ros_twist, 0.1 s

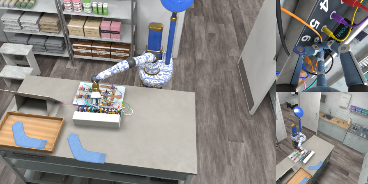R 647 -428 84, 72 12 -68, 67 10 73, 1, tips 0 -5 143, 10 1 144, -9 1 144. Base. Camera 1854 46 1796, -64 -6 -76, -12 99 1

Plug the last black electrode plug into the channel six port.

twist: {linear: {x: -0.004, y: 0.000, z: -0.006}, angular: {x: 0.00, y: 0.00, z: 0.00}}
gripper: {position: 0.019}
thumb: {thumb_x: 0.000, thumb_y: 0.000, thumb_z: 0.000}
index: {index_x: 0.000, index_y: 0.000, index_z: 0.000}
middle: {middle_x: 0.000, middle_y: 0.000, middle_z: 0.000}
cmd_vel: {linear: {x: 0.000, y: 0.000}, angular: {z: 0.00}}
